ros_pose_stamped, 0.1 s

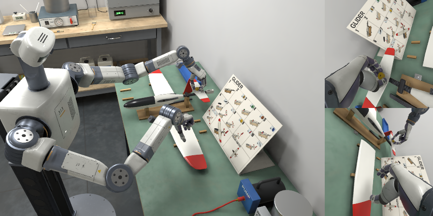R 616 123 117, 34 -6 -94, 15 99 -1, 64, tips 15 7 125, 23 86 125, 6 86 125, -10 40 66, -21 39 60. L 674 495 131, 0 1 -100, -94 33 0, 16, tips 23 -31 124, 24 -66 124, 5 -58 124, -10 -43 56, -22 -41 51. Base. Camera 600 -806 1000, -8 78 -62, 100 9 -1
right_pose: {position: {x: 0.6159, y: 0.1228, z: 0.1175}, orientation: {x: 0.072, y: 0.982, z: -0.018, w: 0.173}}
right_gripper: {position: 0.0637}
right_thumb: {thumb_x: 0.0151, thumb_y: 0.0073, thumb_z: 0.1245}
right_index: {index_x: 0.0235, index_y: 0.0861, index_z: 0.1254}
right_middle: {middle_x: 0.0061, middle_y: 0.0858, middle_z: 0.1250}
right_ring: {ring_x: -0.0097, ring_y: 0.0400, ring_z: 0.0657}
right_little: {little_x: -0.0214, little_y: 0.0390, little_z: 0.0598}
left_pose: {position: {x: 0.6736, y: 0.4945, z: 0.1313}, orientation: {x: -0.578, y: 0.816, z: 0.003, w: 0.002}}
left_gripper: {position: 0.0162}
left_thumb: {thumb_x: 0.0232, thumb_y: -0.0308, thumb_z: 0.1236}
left_index: {index_x: 0.0240, index_y: -0.0657, index_z: 0.1245}
left_middle: {middle_x: 0.0049, middle_y: -0.0583, middle_z: 0.1236}
left_ring: {ring_x: -0.0099, ring_y: -0.0430, ring_z: 0.0561}
left_little: {little_x: -0.0218, little_y: -0.0413, little_z: 0.0507}
base: {forward: 0.0000, left: 0.0000, turn_left: 0.000}

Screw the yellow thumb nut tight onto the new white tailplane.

right_pose: {position: {x: 0.6158, y: 0.1221, z: 0.1177}, orientation: {x: 0.072, y: 0.982, z: -0.018, w: 0.174}}
right_thumb: {thumb_x: 0.0152, thumb_y: 0.0071, thumb_z: 0.1245}
right_index: {index_x: 0.0234, index_y: 0.0860, index_z: 0.1253}
right_ring: {ring_x: -0.0098, ring_y: 0.0396, ring_z: 0.0655}
right_little: {little_x: -0.0210, little_y: 0.0390, little_z: 0.0590}
left_pose: {position: {x: 0.6739, y: 0.4912, z: 0.1318}, orientation: {x: -0.749, y: 0.662, z: -0.001, w: -0.002}}
left_gripper: {position: 0.0216}
left_thumb: {thumb_x: 0.0190, thumb_y: -0.0289, thumb_z: 0.1240}
left_index: {index_x: 0.0239, index_y: -0.0662, index_z: 0.1251}
left_middle: {middle_x: 0.0049, middle_y: -0.0618, middle_z: 0.1244}
left_ring: {ring_x: -0.0099, ring_y: -0.0416, ring_z: 0.0610}
left_little: {little_x: -0.0212, little_y: -0.0403, little_z: 0.0551}
base: {forward: -0.0001, left: 0.0000, turn_left: 0.000}
